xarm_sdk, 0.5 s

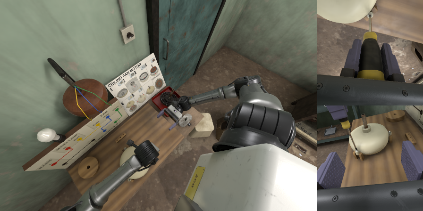R 277 -254 1002, 26 96 -9, 97 -26 0, 92. L 248 -55 1020, 0 0 -100, -15 -99 0, 29. Base. Camera 193 -52 1675, 23 -37 -90, -85 -53 0
right.set_servo_cartesian([277.0, -254.1, 1001.7, -179.4, -84.8, 74.2])
right.set_gripper_position(834)
left.set_servo_cartesian([247.7, -55.0, 1019.7, -180.0, 0.0, -8.3])
left.set_gripper_position(261)
base.move(0.0, 0.0, 0.0)

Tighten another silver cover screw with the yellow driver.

right.set_servo_cartesian([277.1, -254.2, 1001.8, -179.5, -84.8, 74.3])
left.set_servo_cartesian([247.2, -54.5, 1015.9, -179.9, 0.0, -14.9])
left.set_gripper_position(0)
